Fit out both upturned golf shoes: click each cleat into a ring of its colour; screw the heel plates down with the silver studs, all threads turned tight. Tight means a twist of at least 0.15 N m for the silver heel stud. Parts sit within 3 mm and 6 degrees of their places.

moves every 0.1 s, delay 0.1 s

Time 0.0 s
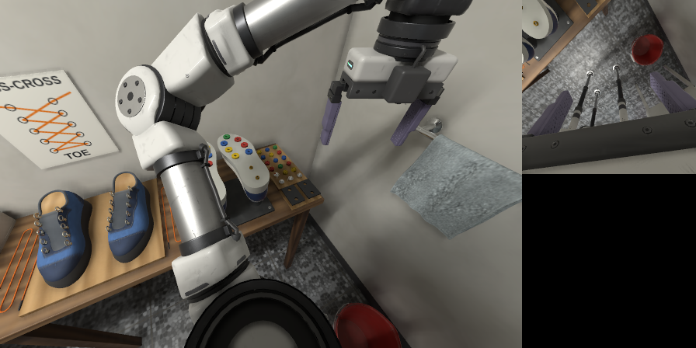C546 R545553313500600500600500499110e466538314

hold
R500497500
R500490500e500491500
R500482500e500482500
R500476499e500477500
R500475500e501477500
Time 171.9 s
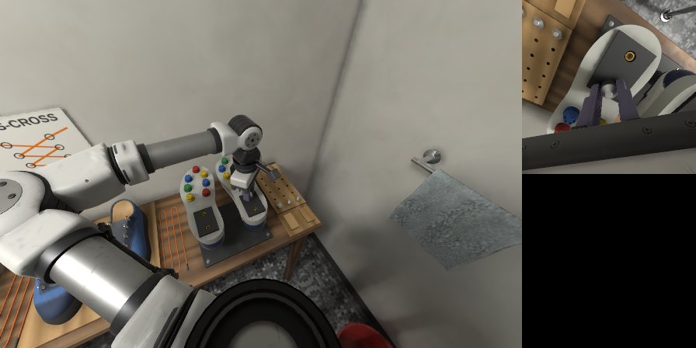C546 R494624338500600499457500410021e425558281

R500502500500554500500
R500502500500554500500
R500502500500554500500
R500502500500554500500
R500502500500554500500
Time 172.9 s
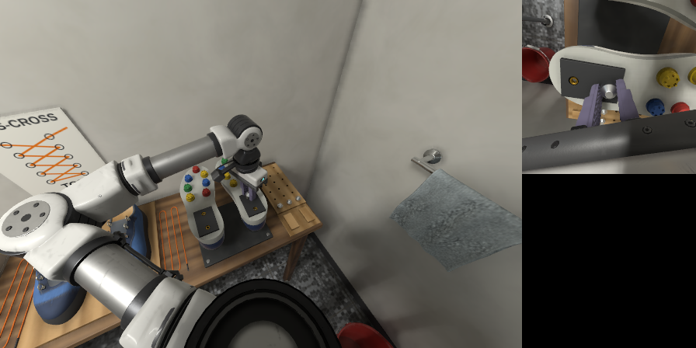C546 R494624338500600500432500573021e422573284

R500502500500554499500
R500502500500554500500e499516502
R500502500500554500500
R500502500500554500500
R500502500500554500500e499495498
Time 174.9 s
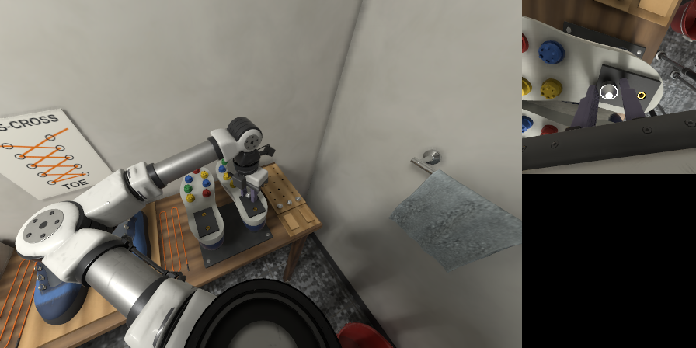C546 R494626338500600500583500444030e422580285

R500500500500459500500
R500500500500449500500
R500499500500447500500
R500499500500446500500
R500500500500446500500
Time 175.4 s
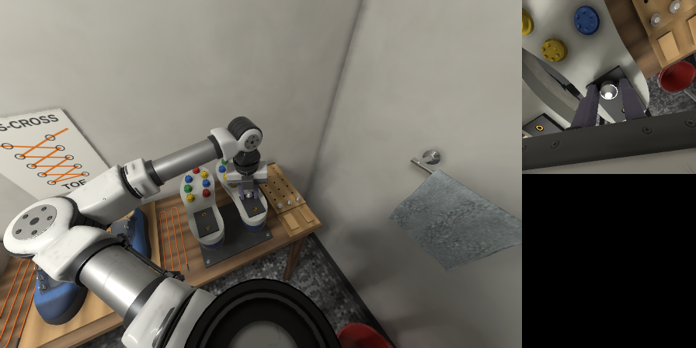C546 R494625338500600500600500508030e422576284

R500500500500447500500
R500500500500447500500
R499500500500447500500
R500499500500447499500
R500499500500447500500
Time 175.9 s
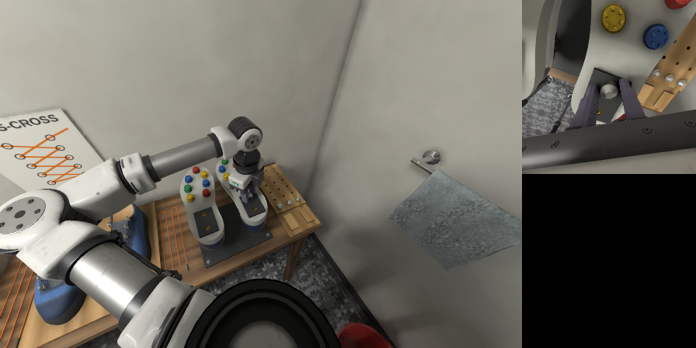C546 R494625338500600499540501592030e423570283

R500500500500447500500
R500500500500447500500
R500500500500446500500
R500499500500446500500
R500500500500447500500e504482496
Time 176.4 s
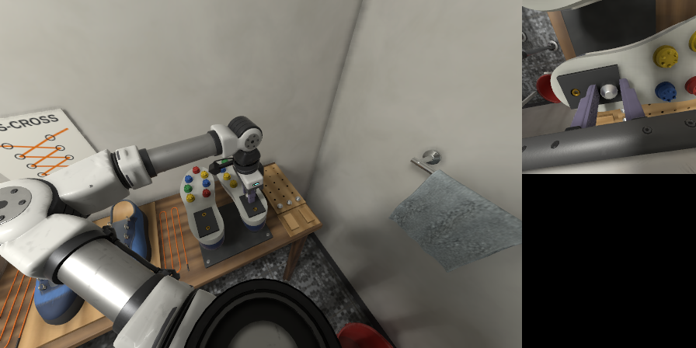C546 R494625338500600499446501584030e424563282

R500500500500447500500
R500499500500447500500
R500499500500447500500e500498499
R500500500500447500500e499503500
R500500501500447500500e500499500
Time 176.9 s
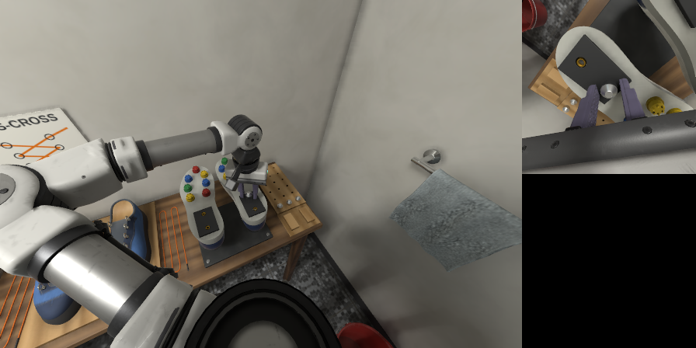C546 R494624338500600499400500503030e425555281

R500500500500447500500e499503500
R500500500500447500500
R500500500500450500500
R500499500500468500500e502492498
R500500499500488500500
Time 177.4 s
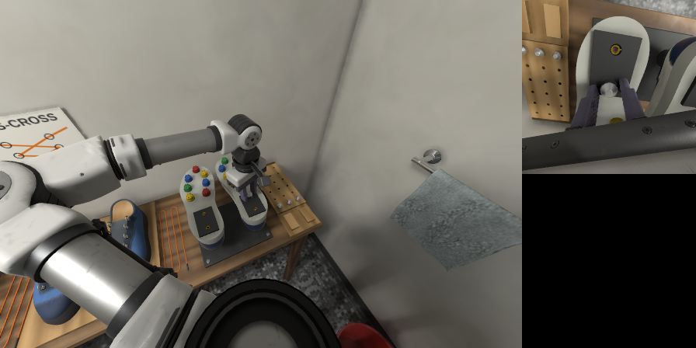C546 R494624338500600499438500422030e426553280

hold
hold
R500500500500500500482
hold
hold
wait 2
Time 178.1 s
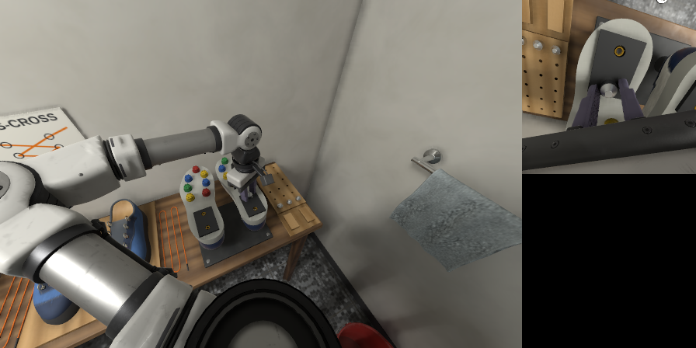C546 R494624338501600500441500419023e426553280

R500500500
R500500500500504500500
R500500500500522500500
R500500500500541500500
R500500500500551500500
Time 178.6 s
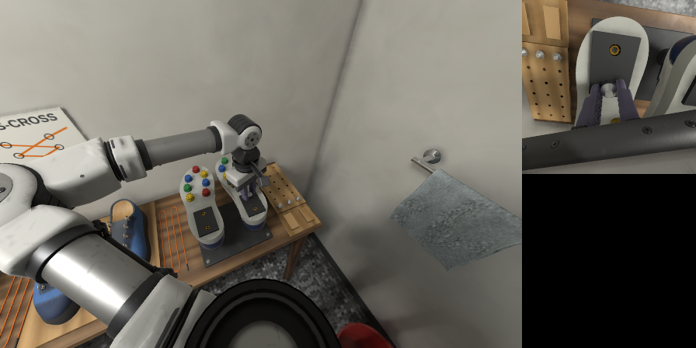C546 R494624338500600499425500433021e425554280

R500500500500553500500
R500500500500553500500
R500500500500553500500
R499500500500554500500
R499500500500554500500
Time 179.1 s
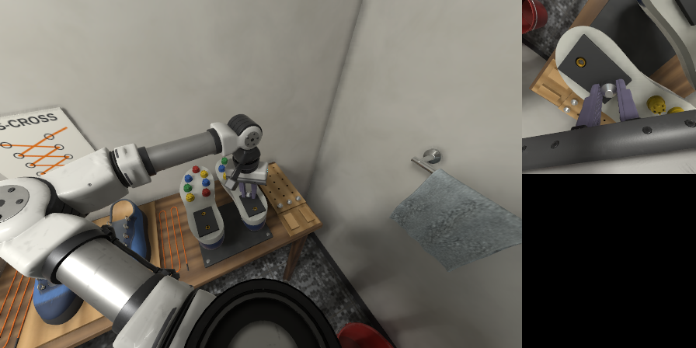C546 R494624338500600499401500514021e424562282

R499500500500553500500e497516502
R499500500500553500500
R499501500500553500500
R499501500500553500500
R499501500500553500500
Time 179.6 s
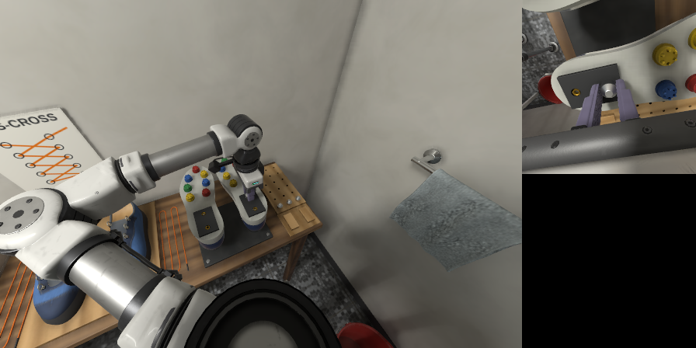C546 R494624338500600499466501594021e423569283

R499501500500553500500
R499501500500553500500
R499501500500553500500e500515503
R499501500500554500500
R499501500500554500500
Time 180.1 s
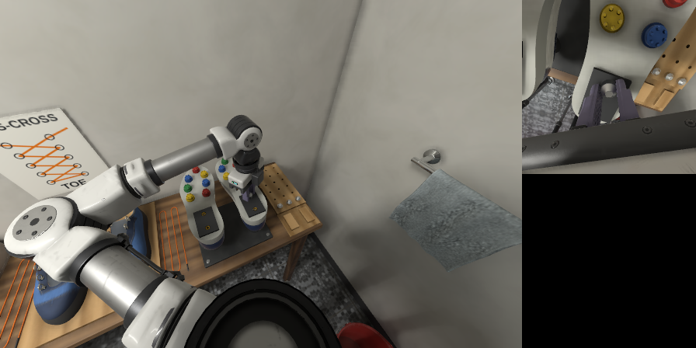C546 R494625338500600500558500581021e422576284

R499501500500553500500
R499501501500553500500e500495499
R499501501500553500500e500490498
R499501501500553500500
R499501501500553500500
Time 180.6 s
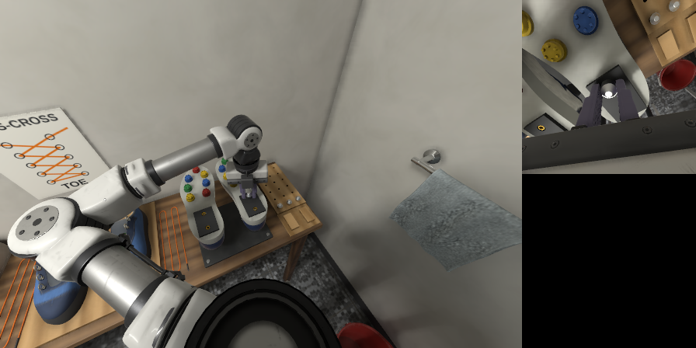C546 R494624338500600499600500497021e422577285

R499501501500550500510
R499501501500532500509
hold
hold
R500500500500496499500
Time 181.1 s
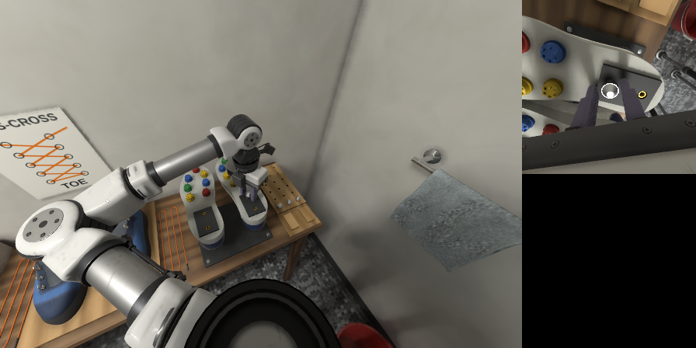C546 R493624338500600499582500443030e423579285

R501500499500478500500
R500500500500459500500
R500500500500449500500
R500500500500447500500
R500500500500447500500
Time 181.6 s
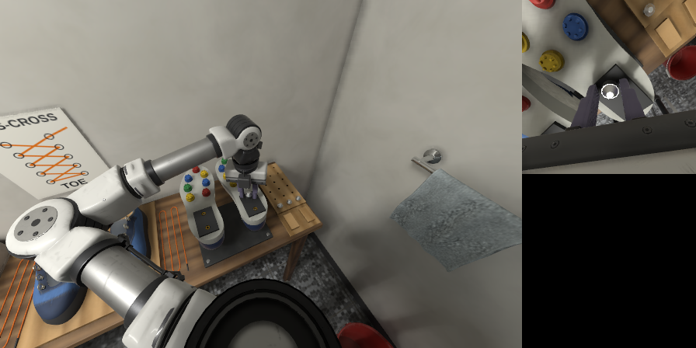C546 R493624338500600499600500499030e422577284

R500500500500447500500
R500500500500447500500
R500500500500447500500
R500499500500446500500
R500500500500446500500
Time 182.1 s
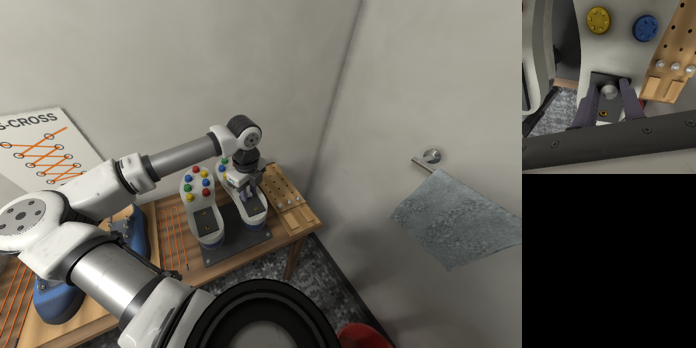C546 R493624338500600499565500576030e423571283

R500500500500447500500
R500500500500447500500
R500500500500447500500
R500500500500447500500
R500500500500447500500e502489498
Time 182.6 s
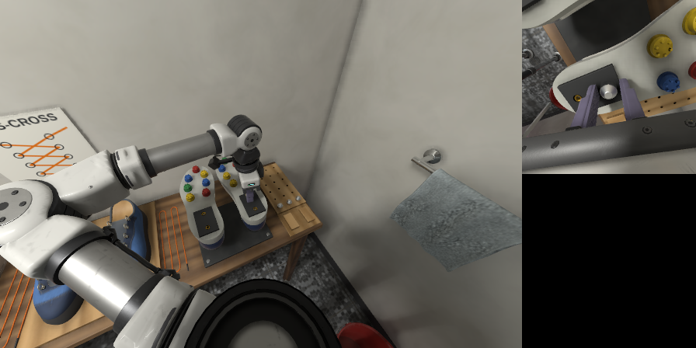C546 R493624338500600499464501593030e423563282

R500499500500447500500
R500500500500447500500
R500500500500447500500
R500500500500447500500
R500500500500446500500e500499500
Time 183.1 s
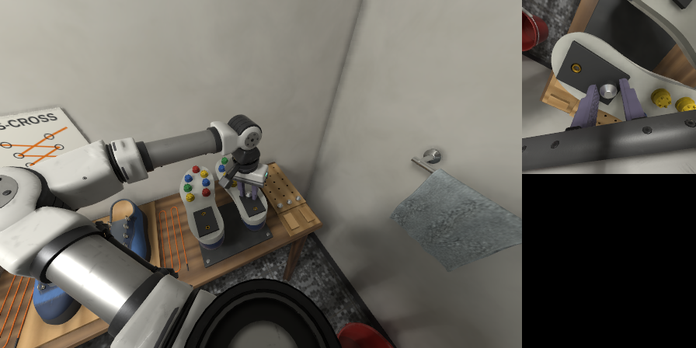C546 R493624338500600499403500522030e425556281

R500500500500446500500e498504500
R500500500500447500500
R500500500500447500500e500500500
R500500500500450500500e499504501
R500500500500469500500
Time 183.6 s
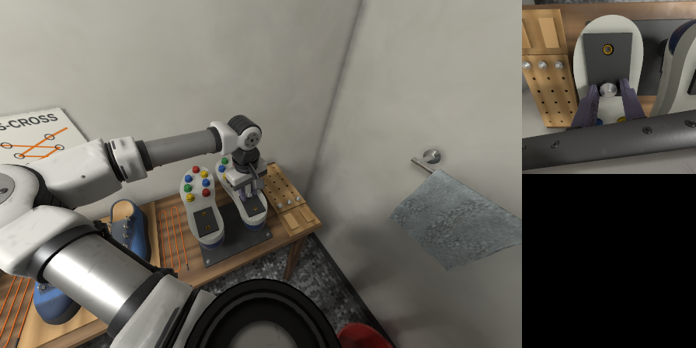C546 R493625338500600499421500439030e425555281

R500500500500488500500
hold
hold
R500500500500501500482
hold
hold
